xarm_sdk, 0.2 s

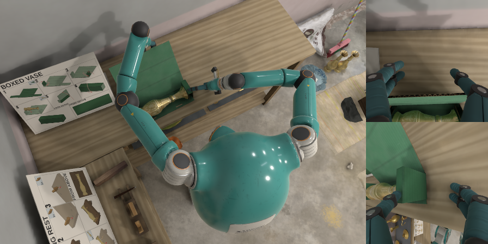R 456 40 59, 33 58 -74, 24 -82 -52, 98, tips 0 -61 145, 12 54 147, -12 54 147. L 660 287 145, 20 6 -98, 19 -98 -2, 93, tips 0 56 145, 12 -54 147, -12 -54 146. Base. Camera -94 275 1325, 29 -9 -95, -21 -98 3
right.set_servo_cartesian([455.9, 40.1, 59.4, -144.8, -24.4, 0.4])
right.set_gripper_position(661)
right.move_thumb(0.0, -61.1, 144.5)
right.move_index(11.5, 54.4, 146.8)
right.move_middle(-11.5, 53.6, 146.6)
left.set_servo_cartesian([659.6, 287.5, 145.2, -178.7, -12.1, 10.8])
left.set_gripper_position(627)
left.move_thumb(0.0, 56.3, 145.2)
left.move_index(11.5, -53.9, 146.9)
left.move_middle(-11.5, -53.8, 146.5)
base.move(0.0, 0.0, 0.0)

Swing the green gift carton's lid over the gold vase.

right.set_servo_cartesian([456.9, 36.7, 49.2, -147.5, -24.2, 1.1])
right.set_gripper_position(554)
right.move_thumb(0.0, -37.7, 146.5)
right.move_index(11.5, 54.8, 146.8)
right.move_middle(-11.5, 54.0, 146.6)
left.set_servo_cartesian([623.3, 279.2, 167.4, -178.3, -12.9, 9.8])
left.set_gripper_position(628)
left.move_index(11.5, -53.8, 147.0)
base.move(0.2, 0.0, 0.0)
